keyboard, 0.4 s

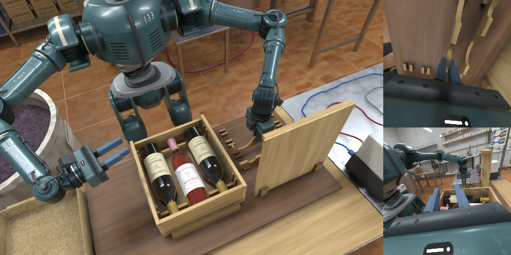R -251 576 422, 80 -1 60, 60 -2 -80, 35. L 171 787 586, -1 100 0, 38 0 -92, 8. Base. Camera 876, -7 77 64, 100 9 0

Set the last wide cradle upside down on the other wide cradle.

R> d62 f23 w45 L> a5 r86 s1 k1 j2 x7
